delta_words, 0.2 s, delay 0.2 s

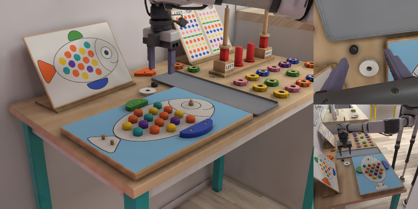R 11 360 1130, 0 100 0, 76 0 -65, 68. Base. Camera 1200, 0 40 92, 100 1 0

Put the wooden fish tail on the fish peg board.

R left 28 down 17 away 94 ccw 2 B500500500
